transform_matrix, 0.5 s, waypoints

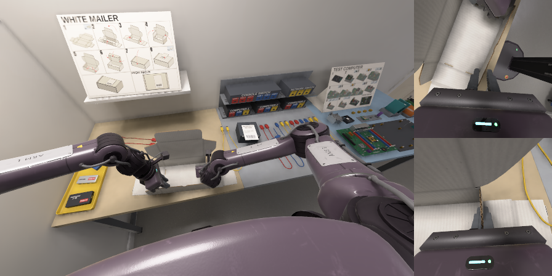R 457 -87 19, 62 -5 -78, -9 -100 0, 3. L 376 108 105, -3 -29 -96, -97 -23 10, 18. Base. Camera 126 -16 689, 61 -14 -78, -22 -98 0
right matrix: 0.781 -0.093 0.618 0.457 -0.075 -0.996 -0.054 -0.087 0.620 -0.004 -0.785 0.019; gripper: 0.003
left matrix: 0.253 -0.967 -0.032 0.376 -0.927 -0.233 -0.295 0.108 0.277 0.104 -0.955 0.105; gripper: 0.018
base: 0.000 0.000 0.000

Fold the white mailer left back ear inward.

right matrix: 0.786 -0.093 0.612 0.459 -0.076 -0.996 -0.053 -0.088 0.614 -0.005 -0.789 0.011; gripper: 0.004
left matrix: 0.810 -0.584 -0.048 0.412 -0.551 -0.731 -0.404 0.179 0.201 0.354 -0.913 0.098
